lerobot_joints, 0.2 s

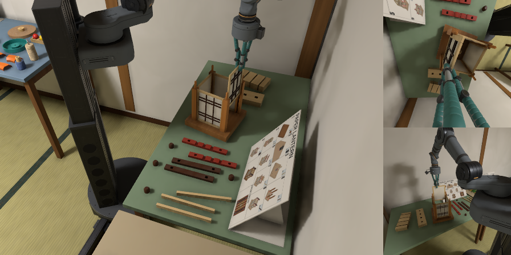R joints -24 53 43 86 -16 60 30, 573 -141 324, 0 0 -100, -97 -25 0, 11. Torso joints 915. Base. Camera 115 -1142 999, 18 70 -69, 97 -24 0
{"j1.pos": -23.7, "j2.pos": 52.8, "j3.pos": 42.8, "j4.pos": 86.3, "j5.pos": -15.9, "j6.pos": 59.9, "j7.pos": 30.3, "grip.pos": 9, "t1.pos": 914.9, "forward.pos": 0.0, "left.pos": 0.0, "turn_left.pos": 0.0}

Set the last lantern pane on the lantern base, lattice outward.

{"j1.pos": -25.0, "j2.pos": 54.3, "j3.pos": 47.0, "j4.pos": 87.3, "j5.pos": -14.0, "j6.pos": 53.2, "j7.pos": 32.1, "grip.pos": 0, "t1.pos": 914.9, "forward.pos": 0.0, "left.pos": 0.0, "turn_left.pos": 0.0}
